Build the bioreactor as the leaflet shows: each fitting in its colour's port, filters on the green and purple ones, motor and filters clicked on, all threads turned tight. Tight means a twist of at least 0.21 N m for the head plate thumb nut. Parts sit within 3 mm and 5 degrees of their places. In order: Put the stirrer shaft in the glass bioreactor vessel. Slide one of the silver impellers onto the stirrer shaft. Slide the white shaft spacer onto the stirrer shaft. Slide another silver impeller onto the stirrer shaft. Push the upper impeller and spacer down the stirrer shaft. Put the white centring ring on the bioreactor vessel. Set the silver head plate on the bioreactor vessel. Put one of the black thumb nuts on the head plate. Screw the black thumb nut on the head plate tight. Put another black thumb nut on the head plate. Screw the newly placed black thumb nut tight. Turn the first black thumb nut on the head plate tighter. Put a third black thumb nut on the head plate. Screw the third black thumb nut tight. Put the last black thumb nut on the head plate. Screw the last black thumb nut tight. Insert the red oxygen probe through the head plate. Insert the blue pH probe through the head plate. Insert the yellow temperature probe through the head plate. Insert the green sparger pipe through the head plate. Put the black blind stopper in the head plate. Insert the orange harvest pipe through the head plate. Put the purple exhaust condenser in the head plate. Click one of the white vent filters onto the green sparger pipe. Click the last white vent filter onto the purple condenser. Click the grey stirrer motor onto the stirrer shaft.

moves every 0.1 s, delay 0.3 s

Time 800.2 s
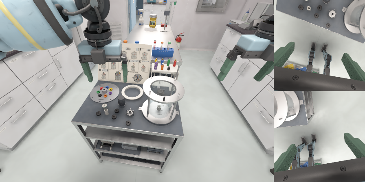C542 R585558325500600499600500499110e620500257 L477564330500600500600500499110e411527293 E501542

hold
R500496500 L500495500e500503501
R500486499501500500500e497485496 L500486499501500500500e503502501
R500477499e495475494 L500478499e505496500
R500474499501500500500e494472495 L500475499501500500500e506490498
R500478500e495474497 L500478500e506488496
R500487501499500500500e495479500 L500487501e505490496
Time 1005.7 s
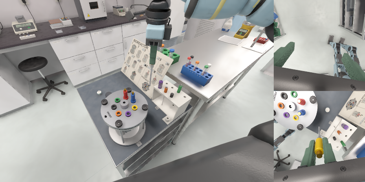C546 R516560340501600500526500597017e587517313 L388565256500600499596500528110e362542191 E484546

R478519475499522500500
R487520485500514500500e490499501
R495516494500506501500
R498508498
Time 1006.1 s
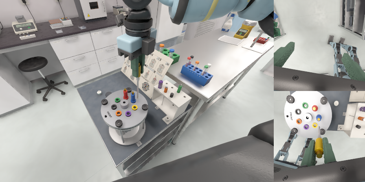C546 R503563325501600499566500575017e579512313 L388565256500600499596500528110e362543192 E484546

hold
hold
hold
R501503500
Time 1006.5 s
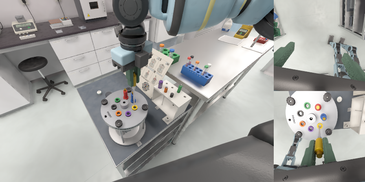C546 R500568322500600499573501569017e576513313 L388565256500600499596500528110e362543192 E484546

R502507501500500499500
R502511501
R500513500
R500519500
R500526500
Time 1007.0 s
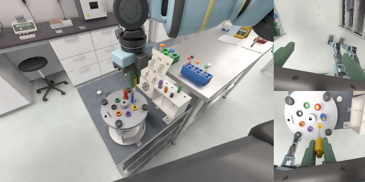C546 R501570322501600499573500569017e576513313 L388565256500600499596500528110e362543192 E484546

R500534501e499511505
R501540500
R500542500
R500541500
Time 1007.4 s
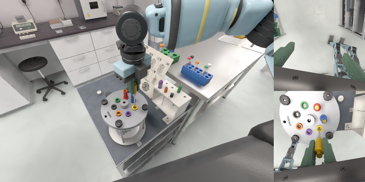C546 R501580322501600499573500569017e576517315 L388565256500600499596500528110e362543192 E484546

R500530500
R501519500
R500510500
R500505500
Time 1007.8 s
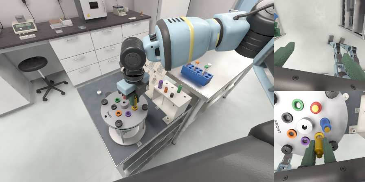C546 R501598322501600499573500569017e575525318 L388565256500600499596500528110e362543191 E484546

hold
hold
R500500500500500500514
hold
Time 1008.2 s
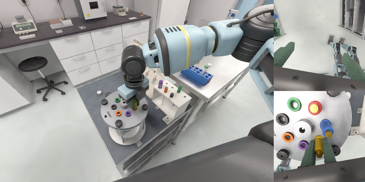C546 R501602322501600499573500569017e574528319 L388565256500600499596500528110e362543192 E484546

hold
hold
hold
hold
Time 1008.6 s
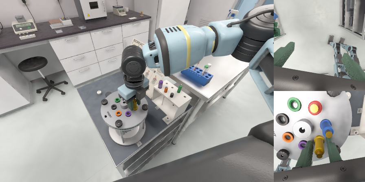C546 R501602322501600499573500569031e574528319 L388565256500600499596500528110e362543192 E484546

R500493500
R500484500e501490497
R500475500e503484495
R503471502
R517474511500499500500
R532480521500498500500
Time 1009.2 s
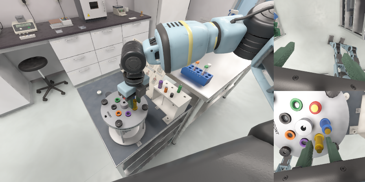C546 R501597322501600499573500569031e574526318 L388565256500600500596500528110e362543192 E484546

R545491528500497500500
R551502532500496500500e541509491
R552509533500496500500e539509489
R551511533500496500500
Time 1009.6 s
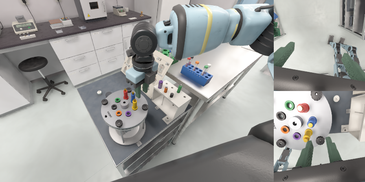C546 R510587329501600499571500570031e582523316 L388565256500600499596500528110e362543192 E484546

R550511533501496500500
R552516533500496499500
R551516533500496499500e523514490
R549517532500496500500e518510491
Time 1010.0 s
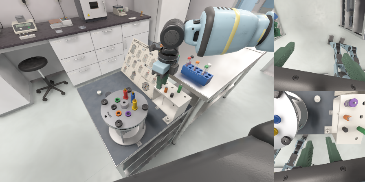C546 R536591344500600499566501575031e604528310 L388565256500600500596500528110e362543192 E484546

R543517528501497500500
R535516522501497500500
R523513515
R513509509
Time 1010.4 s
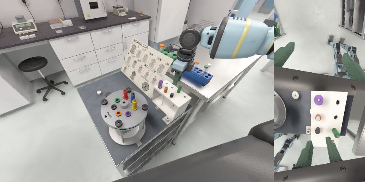C546 R555598357499600499562501578031e610533307 L388565256500600499596500528110e362543192 E484546

R505505504
hold
R500500500
hold
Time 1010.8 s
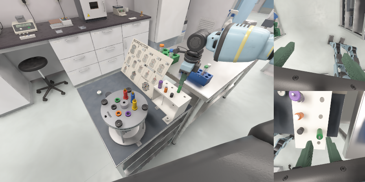C546 R564603362499600499560501580031e614537305 L388565256500600499596500528110e362543192 E484546

R500501500
R499505500
R499511500499499499500
R499518500
R499524500
R500526500e497507503
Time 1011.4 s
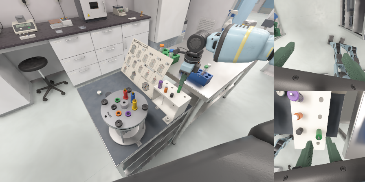C546 R564605363499600499560501580031e613538306 L388565256500600499596500528110e362543192 E484546

R500526500e497507503
R500521500e498507502
R500514499
R500506500
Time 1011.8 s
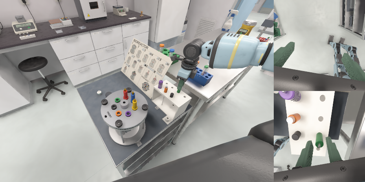C546 R563615363500600499560501580031e612541308 L388565256500600499596500528110e362543192 E484546

R500504500
hold
hold
R500500500500500500477
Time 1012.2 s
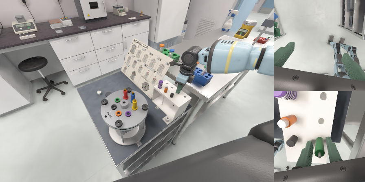C546 R563620362500600499560501580031e611543308 L388565256500600499596500528110e362543192 E484546

hold
hold
hold
hold
